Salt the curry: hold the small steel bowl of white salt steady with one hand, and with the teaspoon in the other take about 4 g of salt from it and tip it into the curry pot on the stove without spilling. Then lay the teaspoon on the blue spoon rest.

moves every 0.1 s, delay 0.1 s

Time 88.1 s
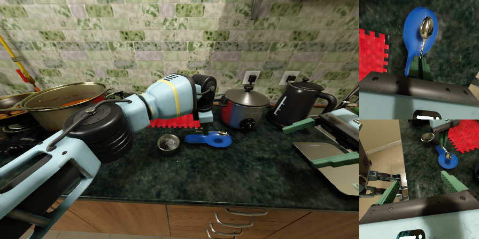C535 R583563306419558511513500599108e647552229 L532590350519598503499503400007e466542296

L500513506
L500510503
L500507501
hold
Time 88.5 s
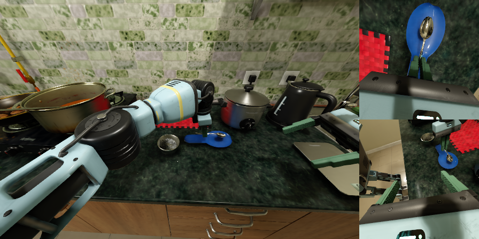C535 R583563306419558511513500599108e647552229 L532595353519598503499503400007e469545295

hold
hold
L500500500
L500502500
L500503500
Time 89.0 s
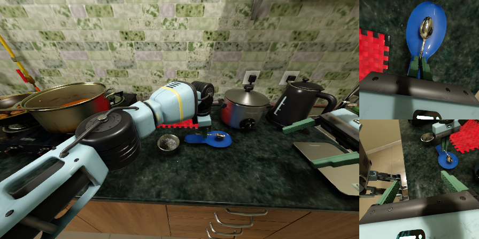C535 R583563306419558511513500599108e647552229 L532596353519598503499503400007e469545295

L500504500
L500503500
L500503500
L500502500
